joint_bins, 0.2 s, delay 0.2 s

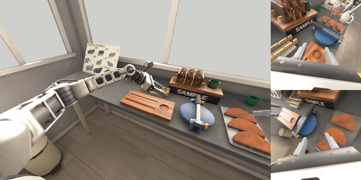R joints 61 58 -46 81 -79 74 -21, 554 -295 153, 36 58 -73, 64 -73 -26, 60. L joints 67 41 -64 81 -74 49 -43, 590 92 131, 35 -78 -53, -91 -41 0, 60. Torso joints 406. Base. Head 24 34. Camera 121 36 437, 75 34 -56, 41 -91 0

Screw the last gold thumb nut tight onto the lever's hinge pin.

126 127 133 121 135 130 100 139 128 128 128 128 128 128 128 138 128 128 128 128 128 128
